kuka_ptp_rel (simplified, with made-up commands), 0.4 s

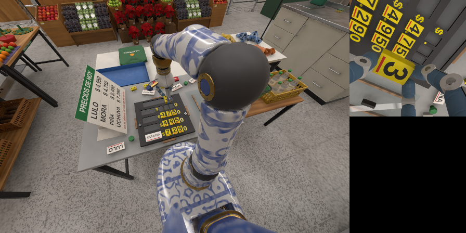R joints 0 4 8 108 -2 66 8, 439 41 211, 3 -2 -100, 100 0 3, 35, tips 0 -49 147, 11 8 149, -11 8 149. Torso joints 508. Base. Camera 8 131 670, 52 -17 -84, -30 -95 0

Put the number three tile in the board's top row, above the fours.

PTP_REL {A1 0.07, A2 0.09, A3 -0.05, A4 -0.07, A5 0.04, A6 0.00, A7 -0.13}
GRIP(19.7)
SET_base({forward -1.8, left 39.0, turn_left -0.11})
